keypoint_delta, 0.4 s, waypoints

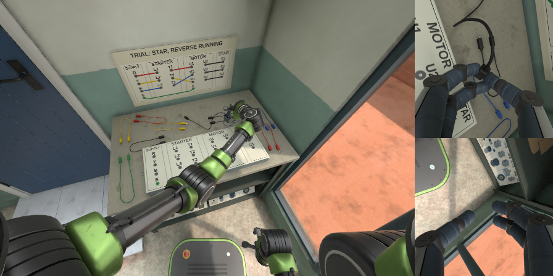R 221 855 87, 6 90 43, 16 -43 89, 23, tips 0 -21 146, 12 19 146, -12 19 146. L 109 629 628, -36 79 49, 10 -49 87, 0, tips 0 8 144, 12 -13 147, -12 3 142. Base. Head 0 53. Camera 1551, 0 80 60, 100 0 0

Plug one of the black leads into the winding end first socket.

R500500500499500500499500500t500500499i500500500m500500500 L535559418462473504451468504t500477487i500531482m500511494 B500500500
